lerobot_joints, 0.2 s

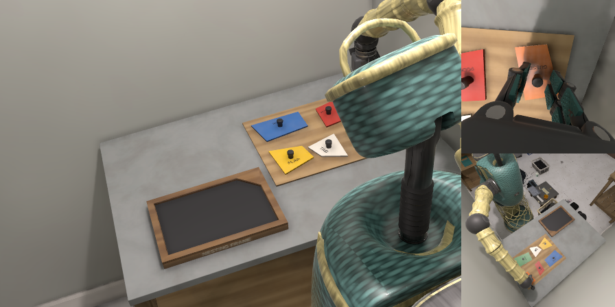R joints 123 24 4 72 -21 -51 16, 884 -468 37, 0 0 -100, -34 -94 0, 40. Torso joints 563. Camera -425 404 1129, 74 -22 -64, -39 -91 -14
{"j1.pos": 123.3, "j2.pos": 23.5, "j3.pos": 4.4, "j4.pos": 72.2, "j5.pos": -21.3, "j6.pos": -51.5, "j7.pos": 16.0, "grip.pos": 36, "t1.pos": 562.6}

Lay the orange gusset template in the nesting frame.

{"j1.pos": 123.2, "j2.pos": 23.6, "j3.pos": 4.4, "j4.pos": 72.1, "j5.pos": -21.3, "j6.pos": -51.6, "j7.pos": 15.9, "grip.pos": 0, "t1.pos": 562.6}
